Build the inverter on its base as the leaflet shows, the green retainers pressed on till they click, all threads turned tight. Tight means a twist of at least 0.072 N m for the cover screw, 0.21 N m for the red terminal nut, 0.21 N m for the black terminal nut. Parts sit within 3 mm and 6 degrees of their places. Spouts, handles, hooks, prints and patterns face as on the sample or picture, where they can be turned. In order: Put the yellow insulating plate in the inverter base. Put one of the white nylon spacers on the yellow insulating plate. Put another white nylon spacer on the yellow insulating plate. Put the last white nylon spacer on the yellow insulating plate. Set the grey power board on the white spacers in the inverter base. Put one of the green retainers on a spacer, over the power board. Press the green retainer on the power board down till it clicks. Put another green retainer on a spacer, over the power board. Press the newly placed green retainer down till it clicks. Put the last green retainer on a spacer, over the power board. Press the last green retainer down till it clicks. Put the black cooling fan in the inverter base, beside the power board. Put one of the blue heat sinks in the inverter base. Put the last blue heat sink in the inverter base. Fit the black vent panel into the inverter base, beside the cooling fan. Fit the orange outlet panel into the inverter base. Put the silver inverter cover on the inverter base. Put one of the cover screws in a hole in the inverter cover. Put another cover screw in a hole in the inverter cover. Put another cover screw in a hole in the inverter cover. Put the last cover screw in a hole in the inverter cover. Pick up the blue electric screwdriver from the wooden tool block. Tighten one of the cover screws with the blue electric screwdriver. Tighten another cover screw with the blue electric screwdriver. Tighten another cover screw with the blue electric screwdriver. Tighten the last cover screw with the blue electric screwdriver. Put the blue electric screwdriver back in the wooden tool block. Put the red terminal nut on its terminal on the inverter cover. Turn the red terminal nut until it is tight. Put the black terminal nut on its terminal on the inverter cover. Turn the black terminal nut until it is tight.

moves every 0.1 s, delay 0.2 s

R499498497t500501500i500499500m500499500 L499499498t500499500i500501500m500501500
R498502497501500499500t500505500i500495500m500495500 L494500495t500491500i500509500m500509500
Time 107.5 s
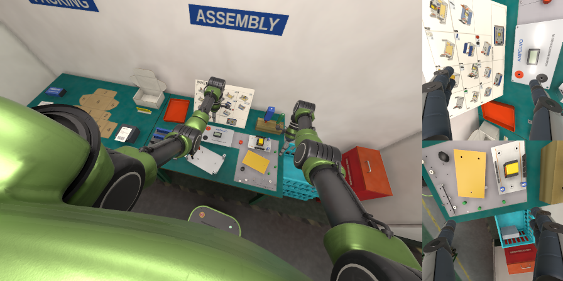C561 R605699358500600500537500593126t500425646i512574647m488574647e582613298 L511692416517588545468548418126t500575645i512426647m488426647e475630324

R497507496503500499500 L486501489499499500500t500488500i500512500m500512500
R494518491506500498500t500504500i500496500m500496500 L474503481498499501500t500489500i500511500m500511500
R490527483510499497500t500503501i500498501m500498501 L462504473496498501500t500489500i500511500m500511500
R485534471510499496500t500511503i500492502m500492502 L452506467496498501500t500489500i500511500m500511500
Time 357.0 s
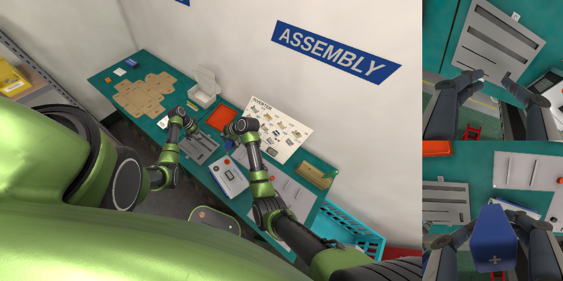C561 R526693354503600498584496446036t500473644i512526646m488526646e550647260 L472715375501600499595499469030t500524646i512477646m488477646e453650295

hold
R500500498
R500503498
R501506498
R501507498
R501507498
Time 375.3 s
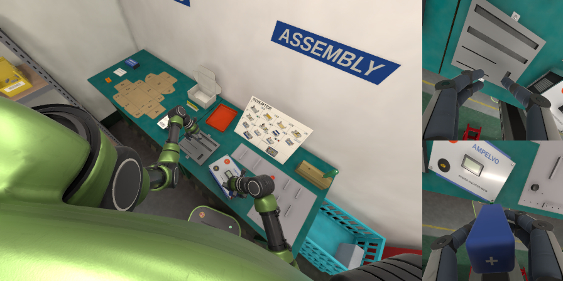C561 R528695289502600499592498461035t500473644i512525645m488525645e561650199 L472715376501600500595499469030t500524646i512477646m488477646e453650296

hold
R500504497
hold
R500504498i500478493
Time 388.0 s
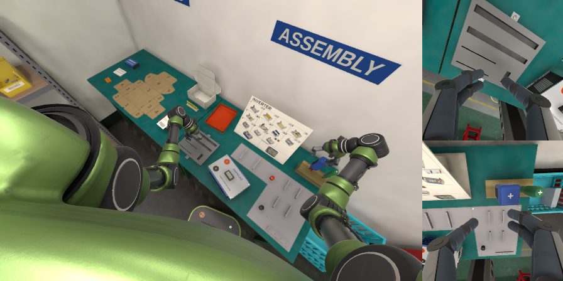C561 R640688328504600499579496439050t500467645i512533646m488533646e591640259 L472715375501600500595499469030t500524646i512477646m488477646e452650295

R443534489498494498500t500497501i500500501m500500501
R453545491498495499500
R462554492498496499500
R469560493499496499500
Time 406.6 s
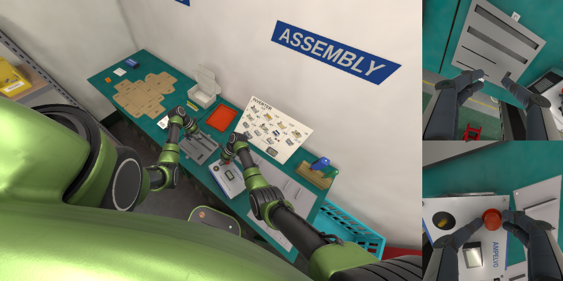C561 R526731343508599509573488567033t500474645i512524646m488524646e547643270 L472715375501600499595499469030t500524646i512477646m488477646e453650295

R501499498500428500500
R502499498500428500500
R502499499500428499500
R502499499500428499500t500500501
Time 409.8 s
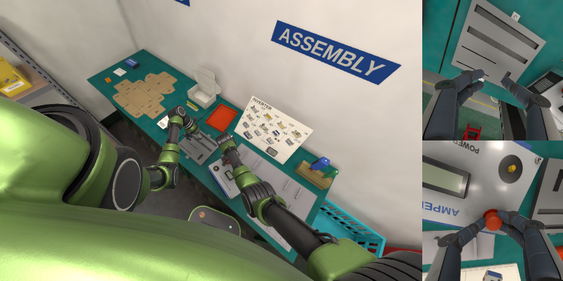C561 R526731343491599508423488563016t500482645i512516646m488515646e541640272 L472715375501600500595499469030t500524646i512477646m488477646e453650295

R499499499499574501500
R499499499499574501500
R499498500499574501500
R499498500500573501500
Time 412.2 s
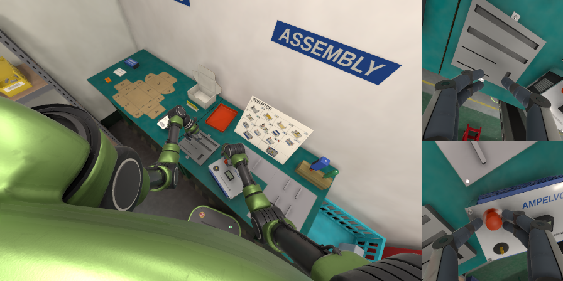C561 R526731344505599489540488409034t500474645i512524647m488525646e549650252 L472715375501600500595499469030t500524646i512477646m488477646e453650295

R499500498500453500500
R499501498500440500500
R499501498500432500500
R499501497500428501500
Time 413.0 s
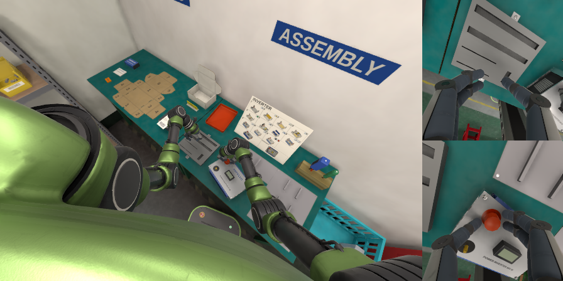C561 R526731344512599500599488490035t500472645i512524647m488525646e550648260 L472715375501600500595499469030t500524646i512477646m488477646e453650295

R501500496499427500500
R502501496499427500500
R502501496499427499500t500499500
R502501496499427499500
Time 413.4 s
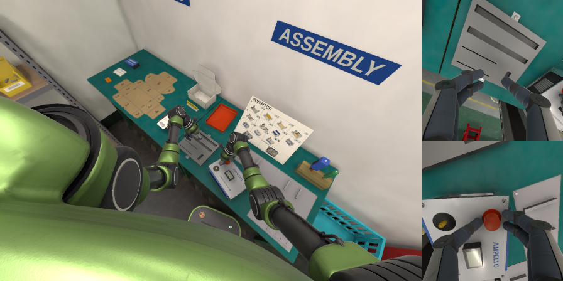C561 R526731343508599509574488566034t500474646i512524647m488525646e548643270 L472715375501600499595499469030t500524646i512477646m488477646e453650295

R502501497499427499500
R503500498499427499500
R503500498499426499500t500498501
R503500498500426499500
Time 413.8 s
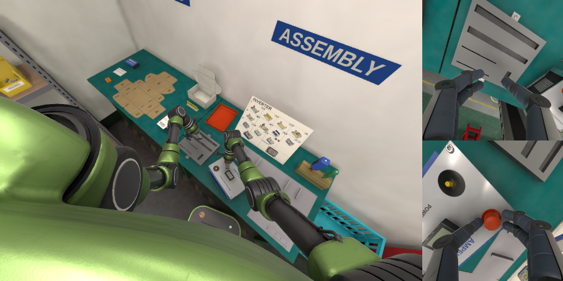C561 R526731343499599512501488599033t500474645i512524647m488525646e544639276 L472715375501600500595499469030t500524646i512477646m488477646e453650295

R502500498500426499500t500498501
R502501499500427499500
R502501499500427499500t500498500
R502501500501427499500
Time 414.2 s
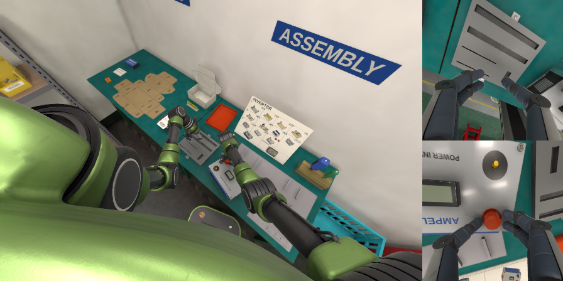C561 R526730343491599508427488567034t500474646i512524647m488525646e541640274 L472715375501600499595499469030t500524646i512477646m488477646e453650295

R501501500501426499500
R501500500501426500500
R501500500501427500500
R500500500501427500500t500503500i500496500m500496500
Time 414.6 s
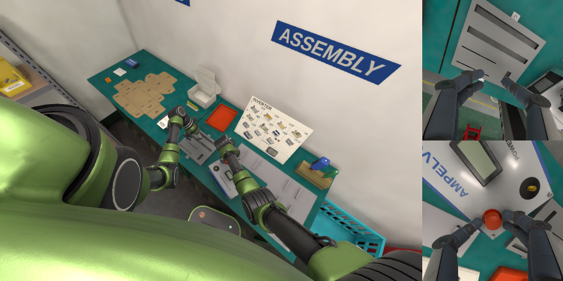C561 R526731343488599498401488491034t500473645i512524647m488525646e542645265 L472715375501600500595499469030t500524646i512477646m488477646e453650295

R500500501501427500500t500511500i500490500m500490500
R500500501502428500500t500505499i500496499m500496499
R500500501502436500500t500513496i500490497m500490497
R500500500502450500500t500519491i500486494m500486494
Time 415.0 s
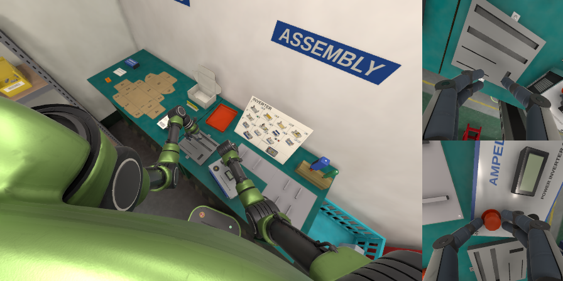C561 R526731343493599489441487421028t500476645i512521647m488521647e545649256 L472715375501600499595499469030t500524646i512477646m488477646e453650295

R500499500502481500500t500520491i500485494m500485494
R501499499501512501500t500519492i500486495m500485495
R501498498500541501500
R502498498500558500500
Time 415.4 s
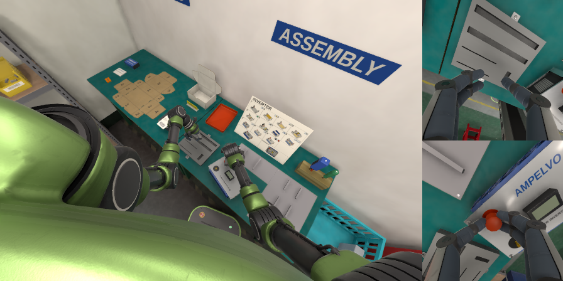C561 R526731343500599488496488401017t500482643i512515645m488517645e548650252 L472715375501600499595499469030t500524646i512477646m488477646e453650295

R502499498500568500500
R502499498501572499500
R501499498501573499500
R501499498500573499500
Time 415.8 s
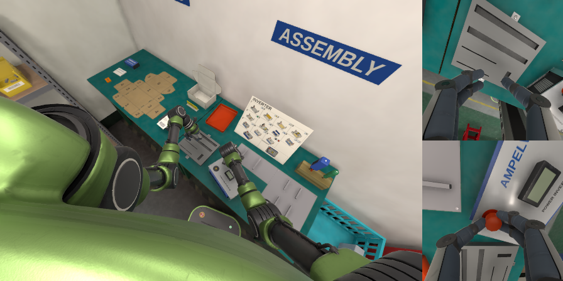C561 R526731343493599490445487418016t500482644i512515645m488516645e545649255 L472715375501600499595499469030t500524646i512477646m488477646e453650295

R501499498500573499500
R501499498499573499500
R501499498499573499500
R500499498499573500500
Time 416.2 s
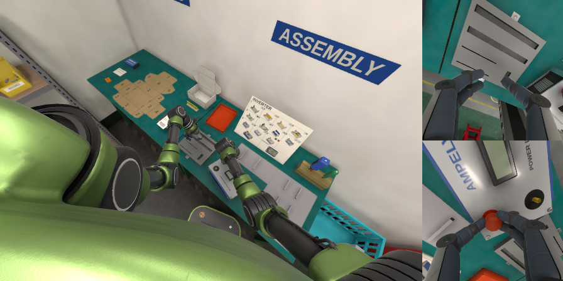C561 R526731343488599499402488486016t500482643i512515645m488516645e542645264 L472715375501600500595499469030t500524646i512477646m488477646e453650295

R500499498499573500500
R500499498499572500500
R500499499499572500500
R500499499499573500500
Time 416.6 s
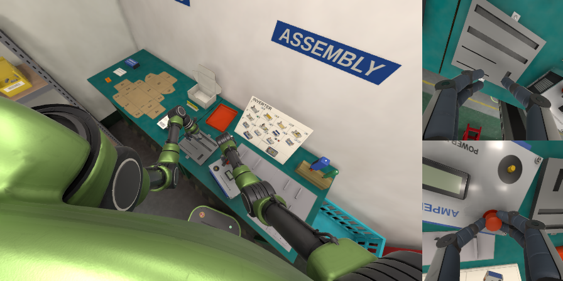C561 R526731343491599508423488563016t500482643i512515645m488516645e541640273 L472715375501600500595499469030t500524646i512477646m488477646e453650295

R500499499499573501500
R500499499500573501500
R500499499500573501500
R500499500500573501500
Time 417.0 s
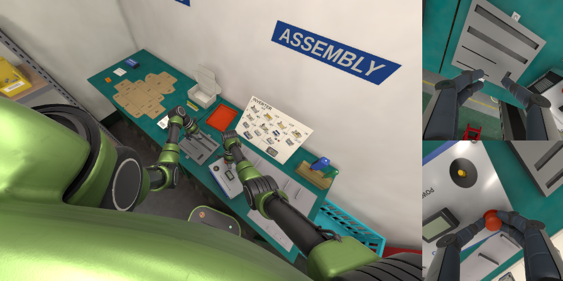C561 R526731343500599512495488599016t500482643i512515645m488516645e543638277 L472715375501600500595499469030t500524646i512477646m488477646e453650295

R500499500500573501500
R500499500500573501500
R500499500501573501500
R501499500501574501500m500485494
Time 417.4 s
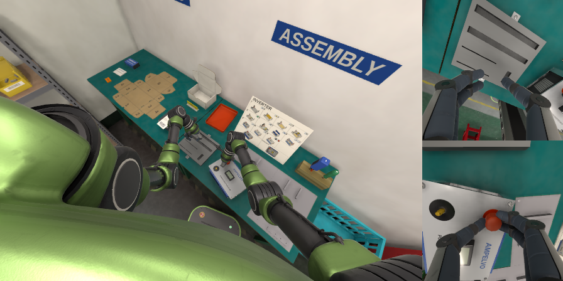C561 R526731343509599508570488571016t500482643i512515645m488516645e547642271 L472715375501600499595499469030t500524646i512477646m488477646e453650295

R501499500501574501500
R501499500501573501500
R502499500501573501500
R502499500502571501500t500514495i500490497m500488496
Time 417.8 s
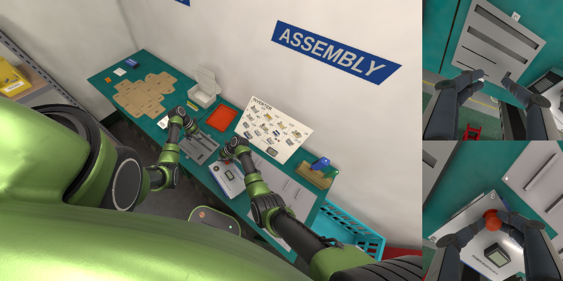C561 R526731343513599498599487496016t500482644i512515645m488516645e549647262 L472715375501600499595499469030t500524646i512477646m488477646e453650295

R502499500502564501500t500505499i500497499m500496499
R501499500502552500500t500499500i500501500m500501500
R501499500502534500500t500498500i500502500m500502500
Rt500497500i500503500m500503500
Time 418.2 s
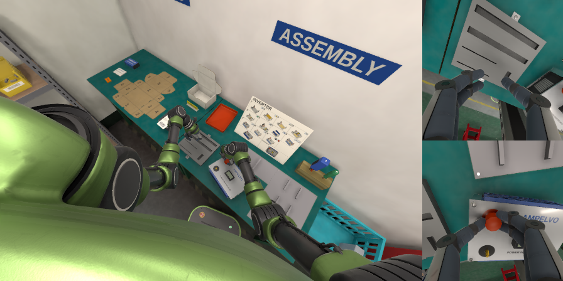C561 R526731343507599490565488425017t500481644i512515645m488516646e550650254 L472715375501600499595499469030t500524646i512477646m488477646e453650295

Ri500503500m500503500
hold
hold
hold
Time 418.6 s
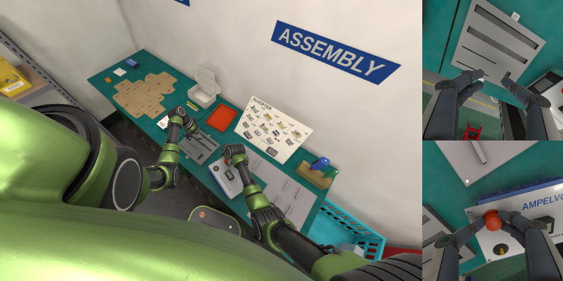C561 R526731344504599490541489409023t500478644i512518646m488520646e549650252 L472715375501600500595499469030t500524646i512477646m488477646e453650295

Rt500499500
hold
R501500498
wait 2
R500500498500486500500
R500500497500471500500
R500500497499453500500
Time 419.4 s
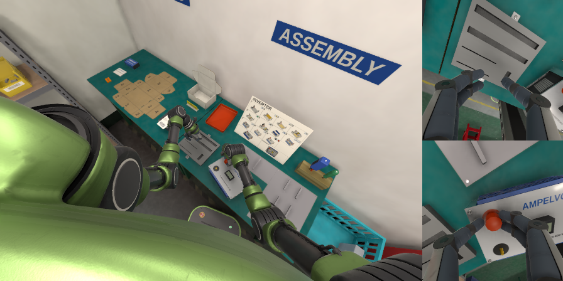C561 R526731344505599490541489409026t500477644i512519646m488521646e549650252 L472715375501600499595499469030t500524646i512477646m488477646e453650295

R500500498500440500500
R499500498500432500500
R498500497500428501500
R499500497500427501500t500501500
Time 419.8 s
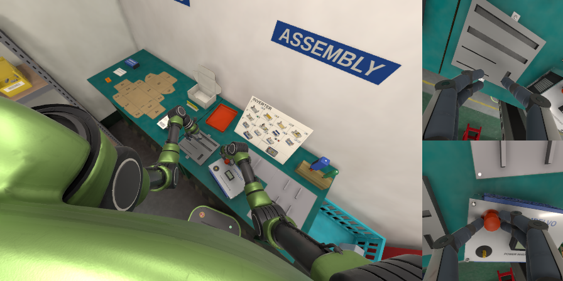C561 R526731343510599493581488443026t500477644i512519646m488521646e550650254 L472715375501600500595499469030t500524646i512477646m488477646e453650295

R500500497499427501500
R500500497499427500500
R501500497499428500500
R501500497499428500500t500499500
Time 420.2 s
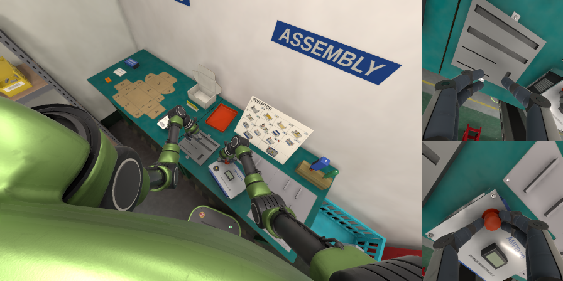C561 R526731343511599503597488522025t500478644i512519646m488521646e549647262 L472715375501600500595499469030t500524646i512477646m488477646e453650295

R502500497499428500500
R502500497499427500500
R503499498500427500500
R502499498500427499500
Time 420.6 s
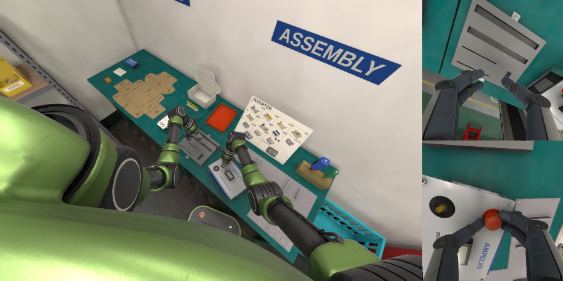C561 R526731343505599510549488586025t500478643i512519646m488521646e547641272 L472715375501600500595499469030t500524646i512477646m488477646e453650295

R502499499500428499500t500498501
R502499499500428499500
R502500499500428499500
R502500499500428499500
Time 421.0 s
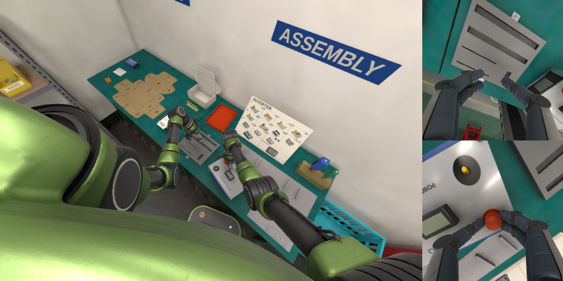C561 R526731343496599511469488594025t500478643i512519646m488521646e543639276 L472715375501600499595499469030t500524646i512477646m488477646e453650295

R502500500500427499500
R501500500500427500500
R501500500501427500500
R501500500501428500500
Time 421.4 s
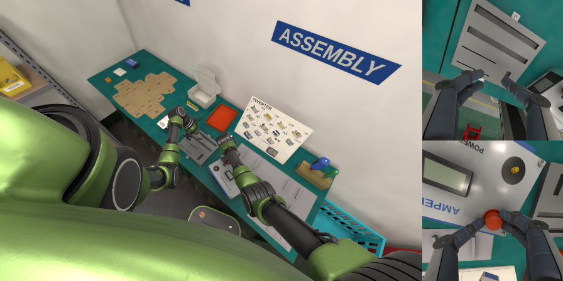C561 R527731343489599504409489541026t500477644i512520646m488521646e541641272 L472715375501600499595499469030t500524646i512477646m488477646e453650295

R501500500501428500500
R500500501501428500500
R499500501501427500500t500500502i500498501m500497501
R499500500501427501500t500507502i500497501m500496501
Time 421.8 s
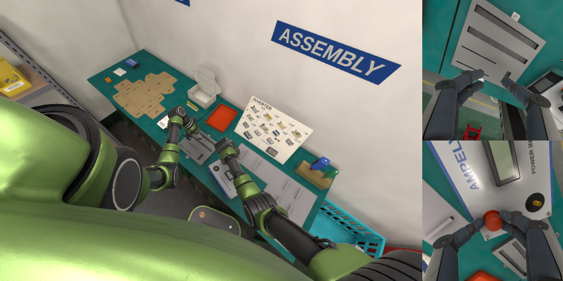C561 R527731343490599494409488461026t500477644i512519646m488521646e542646263 L472715375501600500595499469030t500524646i512477646m488477646e453650295

R499500500502429501500i500497501
R499501500502437501500t500499501i500499500m500499500
R498501500502451501500t500506497i500494498m500493497
R499502499501481501500t500514493i500488495m500486494
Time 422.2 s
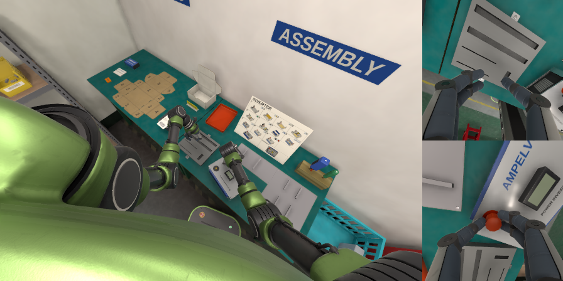C561 R526731344497599488468488406021t500480646i512517647m488519647e546649254 L472715375501600500595499469030t500524646i512477646m488477646e453650295

R499501499500511502500t500519491i500485494m500483493
R500500498500540502500t500519491m500483493
R500500498500558501500t500520491i500486495m500481493
R500500498500569500500i500487495m500480493
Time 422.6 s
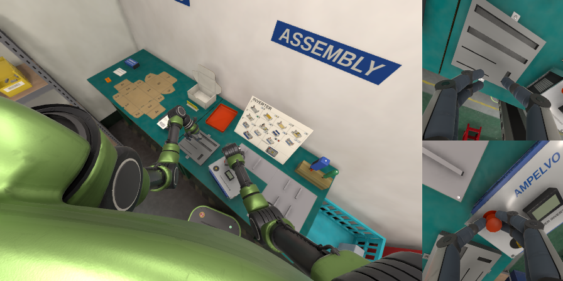C561 R527731344499599489486488402017t500482644i512513645m488518646e548650252 L472715375501600499595499469030t500524646i512477646m488477646e453650295

R500500498501573500500i500488495
R500500498501574500500m500480492
R500500499501574499500
R500500499500574499500
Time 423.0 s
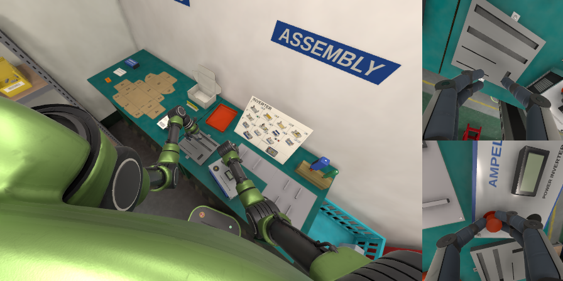C561 R527731343491599492422488438016t500482644i512512645m488518646e545648257 L472715375501600500595499469030t500524646i512477646m488477646e453650295

R500500500500574499500
R500500500500573500500
R500500500500573500500
R501500500499574500500
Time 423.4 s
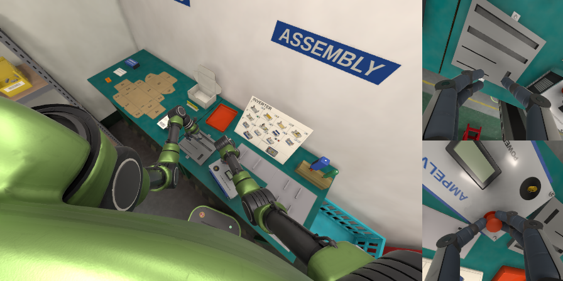C561 R526731343489599502402488516016t500482643i512512645m488518646e542644266 L472715376501600500595499469030t500524646i512477646m488477646e453650295

R501500500499574500500
R501500500499574500500
R502500500499574500500
R502500500500574500500
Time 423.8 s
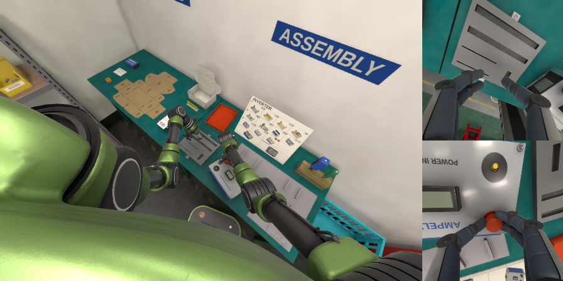C561 R526731343494599510445488583016t500482643i512513645m488518646e541639275 L472715376501600500595499469030t500524646i512477646m488477646e454650295

R502500500500574501500
R503500500500574501500
R503500499500574501500
R503500499499575501500
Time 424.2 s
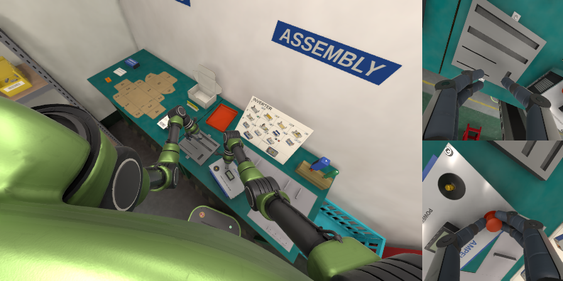C561 R526731343503599512524488596016t500482643i512513645m488518646e545639276 L473715375501600499595499469030t500524646i512477646m488477646e454650295

R503500499499575501500
R503500498500575501500
R503500498500574501500
R503500497500574501500
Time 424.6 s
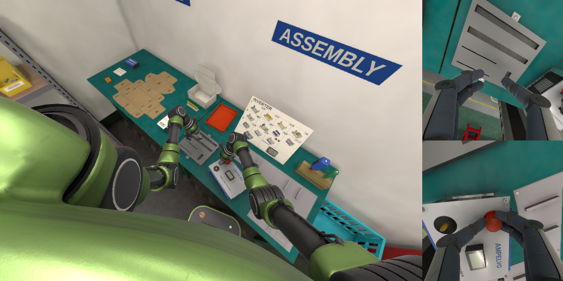C561 R526731343511599505588488546016t500482643i512512645m488517646e548643269 L473715375501600499595499469030t500524646i512477646m488477646e454650294

R503500497500574501500
R502500497500574500500
R502500497501572500500t500515495i500491497m500485494
R501500497501564500500t500505498i500497499m500495498
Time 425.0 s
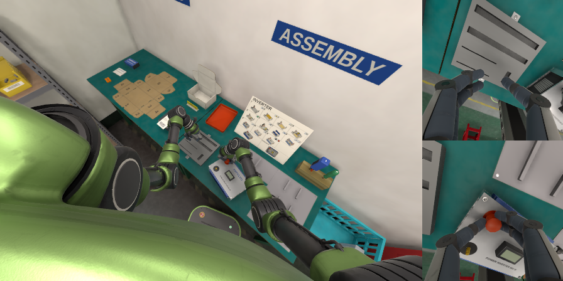C561 R526731344511599495593488466016t500481643i512512645m488517646e550648259 L472715375501600499595499469030t500524646i512477646m488477646e453650294

R500500497501553501500t500499500i500501500m500501500
R500500497501535501500t500498500i500502500m500502500
Rt500498500i500503500m500503500
Rt500497500i500504500m500504500
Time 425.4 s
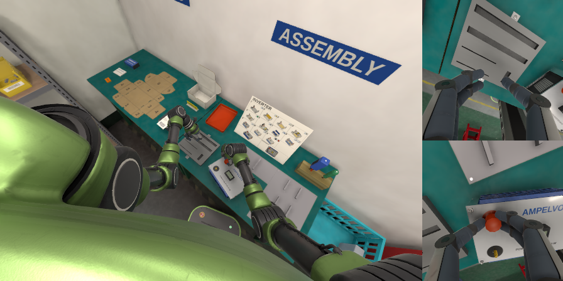C561 R526731344506599490550488414019t500480644i512513646m488518647e549650253 L472715375501600499595499469030t500524646i512477646m488477646e453650295

Rm500503500
Ri500503500
Rt500497501
R499500499500493500500
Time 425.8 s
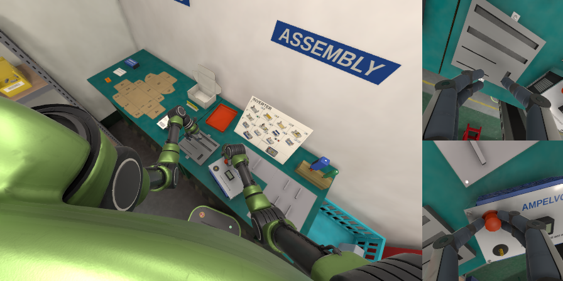C561 R526731344504599490541489409025t500478643i512517646m488522647e549650252 L472715375501600500595499469030t500524646i512477646m488477646e453650295

R499500498500479500500i500500499
R500501498499461500500
R500501498499446500500i500499500
R499501498500435500500t500498500
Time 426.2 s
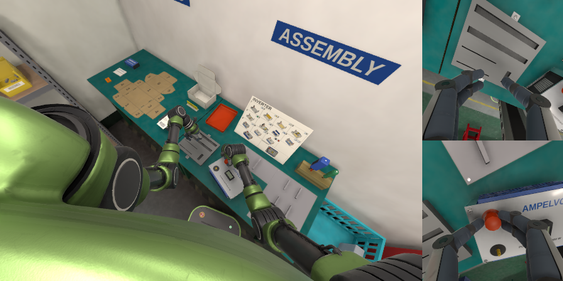C561 R526731344506599491552489415026t500477644i512518645m488522647e549650252 L472715375501600500595499469030t500524646i512477646m488477646e453650295

R499501497500428500500
R498501497500425501500
R499501497499424501500t500498501
R500501497499424501500
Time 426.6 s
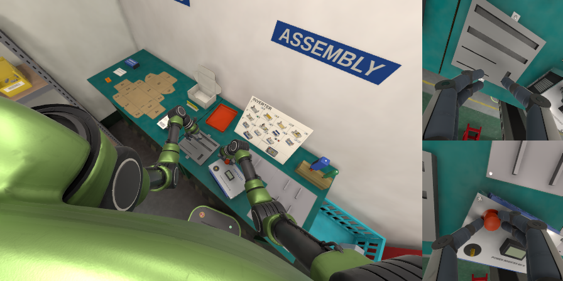C561 R526731343512599497595487471027t500476643i512517645m488522647e550649257 L472715375501600500595499469030t500524646i512477646m488477646e453650295

R500501496499424501500
R501501496499425500500
R501501496499425500500
R502501496499425499500t500497502
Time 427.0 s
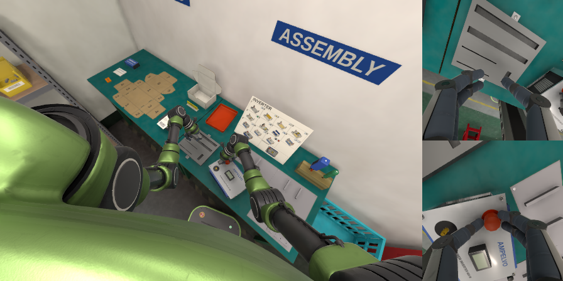C561 R526731343510599507584488553026t500476643i512517645m488522647e549644267 L472715375501600500595499469030t500524646i512477646m488477646e453650295

R503501496499424499500
R503501496499424499500
R504501497499424499500
R503502497499424499500
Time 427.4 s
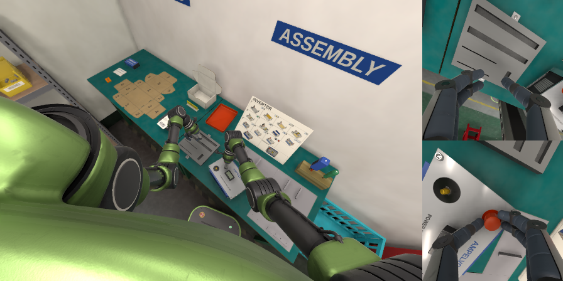C561 R526731343501599513514487598026t500476644i512517645m488522647e545640275 L472715375501600500595499469030t500524646i512477646m488477646e453650295

R504502498499424499500
R503502499500424499500t500503502i500502501m500495500
R503502500501425499500t500508502
R503502500501429499500t500504502m500495500
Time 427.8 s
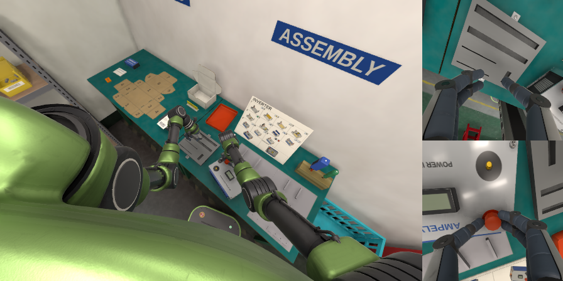C561 R526731343491599508435488575026t500477644i512518646m488522647e542639276 L472715375501600500595499469030t500524646i512477646m488477646e453650295

R502502501501437499500t500498501m500499500
R501502501501452499500t500504498i500493498m500492497
R501502500501471499500t500513494i500487496m500485495
R501502500501487500500t500520490i500482493m500480492
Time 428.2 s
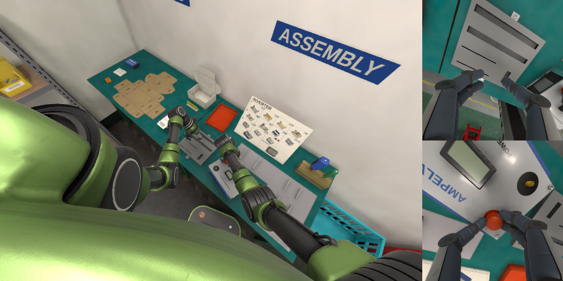C561 R526731343489599500401489508021t500481645i512519647m488520647e541643269 L472715376501600500595499469030t500524646i512477646m488477646e453650296

Rt500519491i500484494
Rt500519492i500484494m500480492
hold
R500500500500501500500
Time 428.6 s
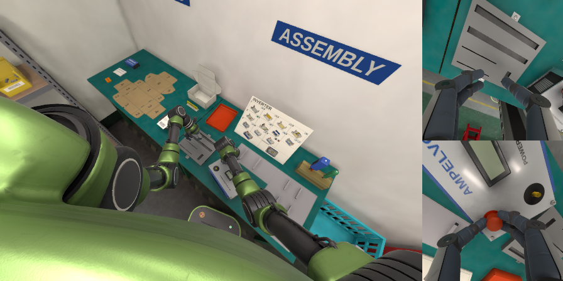C561 R527731343489599499401489490017t500483643i512516646m488518646e542645265 L472715375501600499595499469030t500524646i512477646m488477646e453650295

R500500500500510500500
R500500499500521500500
R500500499501535501500
R500500499500546501500
